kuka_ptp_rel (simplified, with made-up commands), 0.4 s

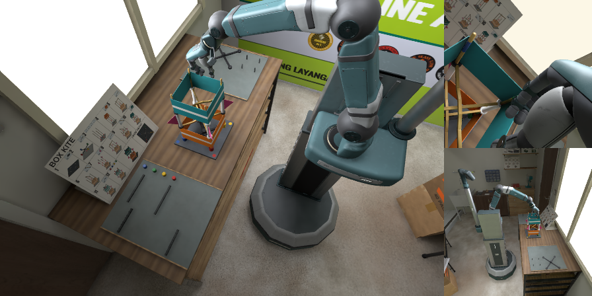R joints 96 18 100 33 -7, 13 -554 364, -6 13 -99, 0 -99 -13, 27, tips 15 6 125, 20 48 121, 5 49 120. Torso joints 698. Base. Camera 625 -185 1076, -43 -22 -88, -39 92 -3

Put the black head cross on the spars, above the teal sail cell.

PTP_REL {A1 0.19, A2 0.01, A3 -0.03, A4 0.02, A5 -0.12}
GRIP(26.5)
SET_base({forward -25.5, left 0.0, turn_left 0.00})
